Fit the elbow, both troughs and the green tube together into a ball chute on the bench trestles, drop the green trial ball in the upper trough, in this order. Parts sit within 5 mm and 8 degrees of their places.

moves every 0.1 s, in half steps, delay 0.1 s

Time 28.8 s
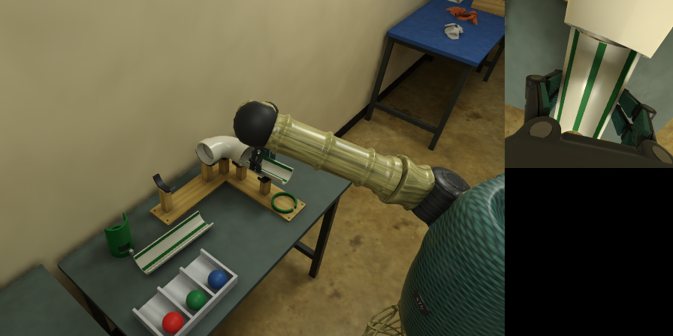C544 R520777547499599490558509581088e508656452

R496496502
hold
hold
R501496499
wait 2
R499498499501502501500
R499500499503502503500
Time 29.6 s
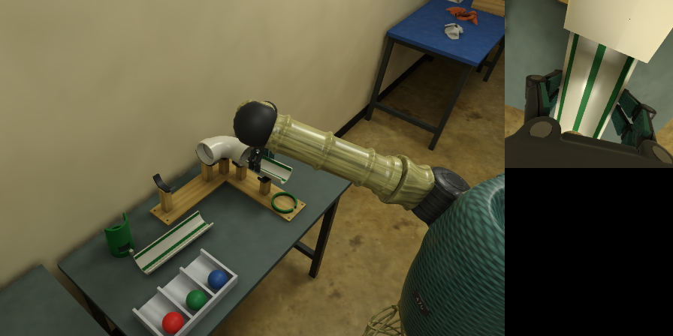C544 R520777548499599490558509581088e508656452

R497500500503502503500
R496500502503504506500
R494500500504504507500
R496502499504504504500
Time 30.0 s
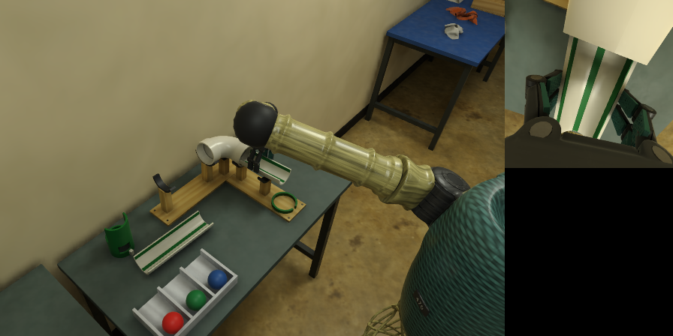C544 R518778548496600492560509580088e508655452

R494502500504504504500
R492502503503504506500
R489502506504504507500
R487502507504504507500
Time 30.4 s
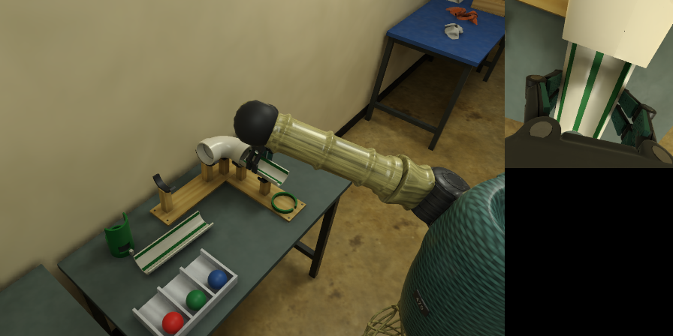C544 R517779549492600495562509578088e508655452

R486500506
R489500506501502501500
R492498506
R494498503
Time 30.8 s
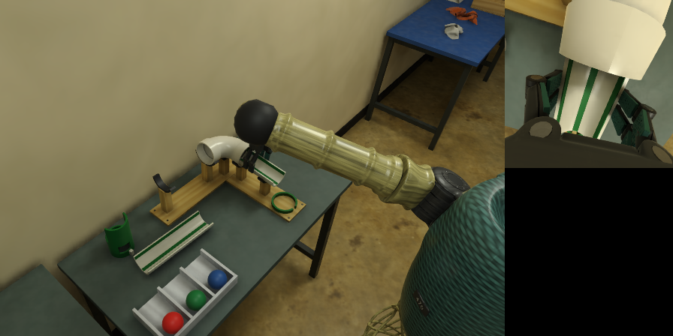C544 R514780551489599498564509577088e508655453

hold
R500496500
hold
hold
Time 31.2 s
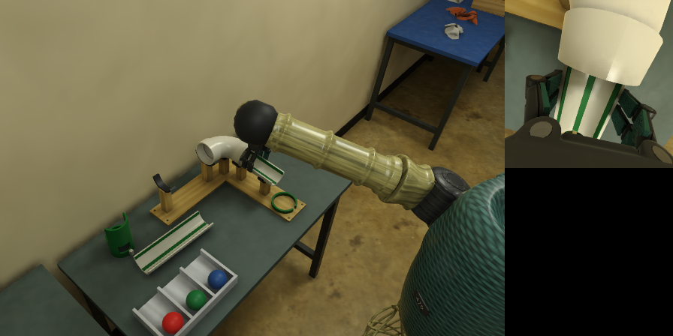C544 R513780551488599498564509577088e508655453

R501498499
R501500499500500500524
hold
hold
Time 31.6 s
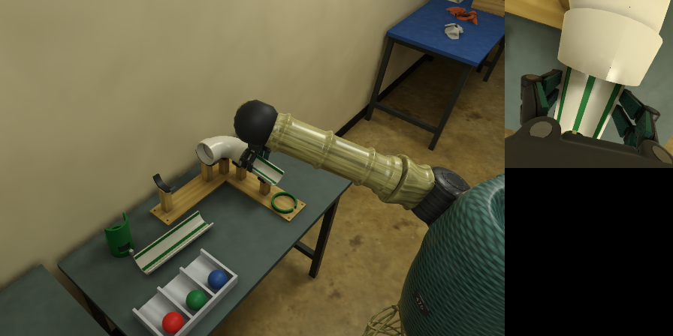C544 R513780551488599498564509577102e508656453

hold
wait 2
R501488499
R501476499
R501458496
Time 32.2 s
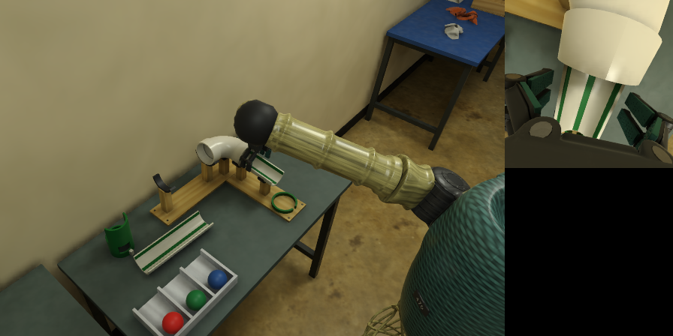C544 R513779551488599498564509577112e508655453

R500440492501496501500
R488428481501490501500
R474426467499482501500
R455440449499474501500
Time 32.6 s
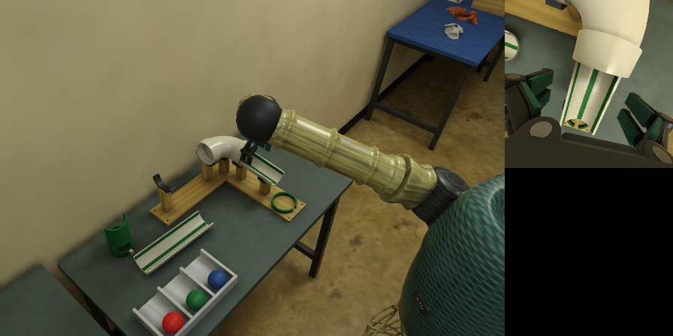C544 R512767549488599498561509579112e510648448

R441462434499466504500
R433486423499458504500e508472447
R428504419499456504500
R427518417500456506500
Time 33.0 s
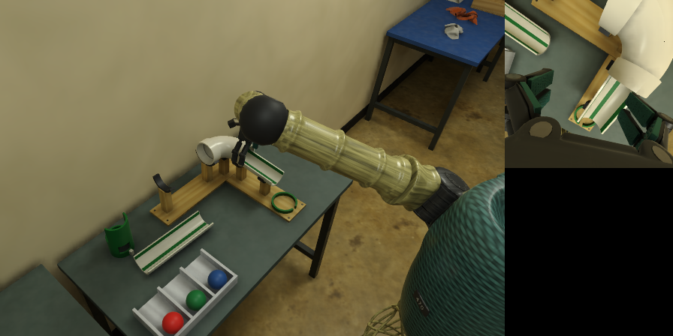C544 R498759533486599493534511593112e512640433

R425526416500456508500
R425528416500456508500
R428530419500458508500
R428532419500458508500
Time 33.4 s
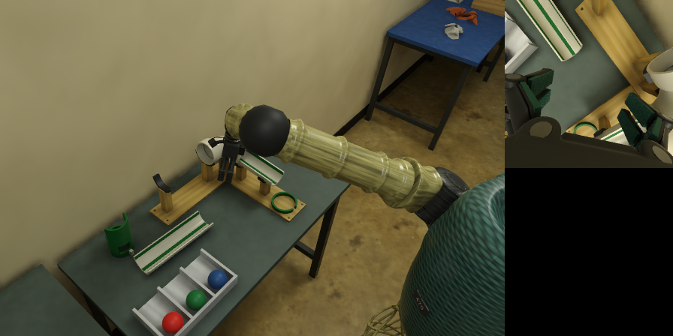C544 R483764517484598489505511599112e512641425

R428534419499456510500
R427534417500456511500
R428534421500458511500
R428534421500458511500
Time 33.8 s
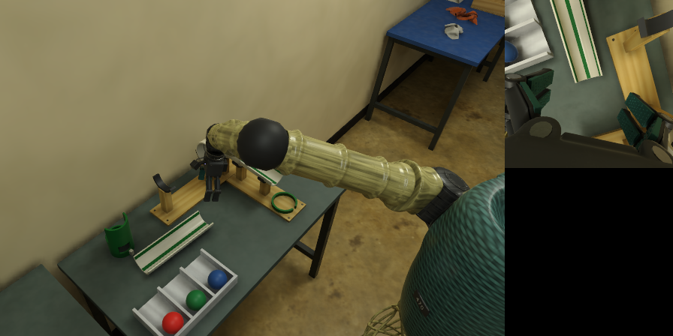C544 R467772499482597484471510595112e511644417

R428538421502460513500
R434548427503462511500e492526485
R439554431503464511500e490534490
R449554443502472510500
